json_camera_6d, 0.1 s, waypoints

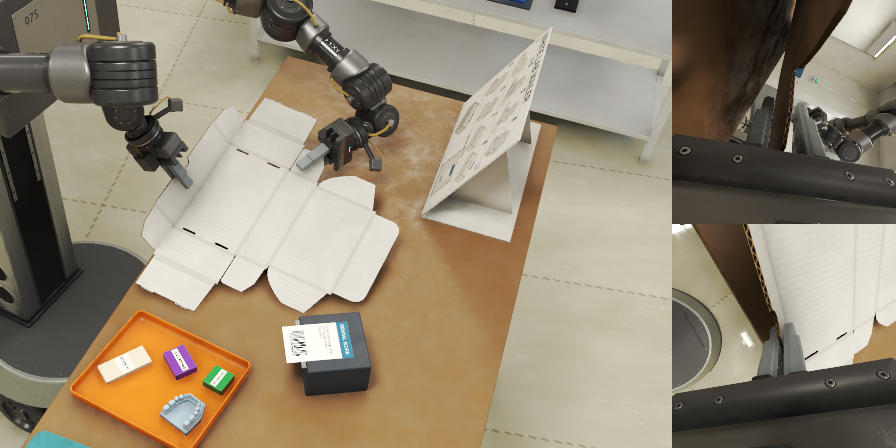R -302 -85 1670, 43 63 64, 79 8 -61, 3. L -68 -114 1738, -75 55 -35, 4 -50 -87, 24. Base. Camera 2067, 7 -70 -71
{"right": {"position": [-0.302, -0.085, 1.670], "rotation": [0.441, -0.770, 0.460, 0.786, 0.084, -0.613], "gripper": 0.003}, "left": {"position": [-0.068, -0.114, 1.738], "rotation": [0.656, 0.667, -0.353, 0.041, -0.498, -0.866], "gripper": 0.024}, "base": [0.000, 0.000, 0.000]}

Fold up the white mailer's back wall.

{"right": {"position": [-0.302, -0.085, 1.671], "rotation": [0.441, -0.772, 0.457, 0.785, 0.085, -0.614], "gripper": 0.000}, "left": {"position": [-0.078, -0.100, 1.729], "rotation": [0.658, 0.665, -0.353, 0.038, -0.498, -0.866], "gripper": 0.024}, "base": [0.000, 0.000, 0.000]}
